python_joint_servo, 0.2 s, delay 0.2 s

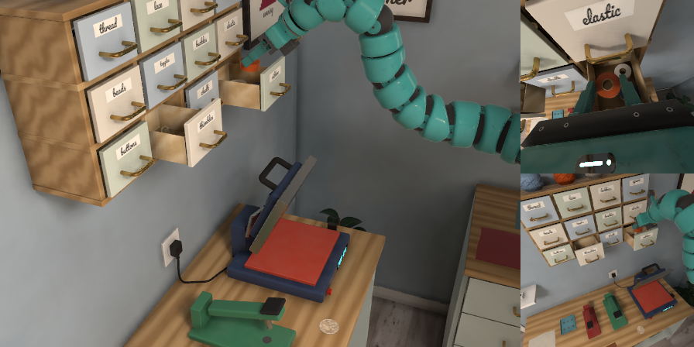R joints 33 32 -25 18 -12 -39 9, 820 -174 1542, 75 -1 -66, -1 -100 1, 43. Torso joints 880. Camera 328 919 1944, 34 -79 -51, -92 -39 -2
arm.servo_j([0.572, 0.553, -0.436, 0.306, -0.213, -0.676, 0.149])
arm.gripper.move(0.043)
torso.move(0.880)

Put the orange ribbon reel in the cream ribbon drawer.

arm.servo_j([0.502, 0.580, -0.347, 0.242, -0.041, -0.668, 0.193])
arm.gripper.move(0.034)
